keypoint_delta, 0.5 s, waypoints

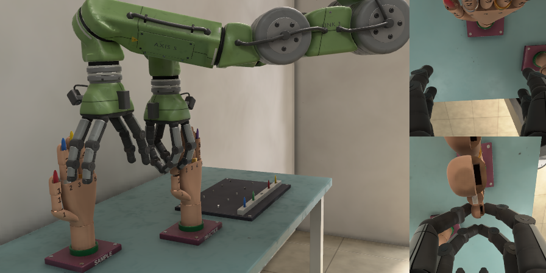R -81 208 906, -1 100 1, 84 1 -55, 11, tips 19 -13 145, 18 14 145, -18 5 145, -18 -4 145. L -174 177 782, 0 100 0, 54 0 84, 126, tips 18 74 147, 18 -74 147, -18 -74 147, -18 74 147. Base. Camera 1185, -1 16 99, 100 3 0

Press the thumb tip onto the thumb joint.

R502518504510500493491499506t500526485i500461475m500464474r500536473 L499500500 B500500500
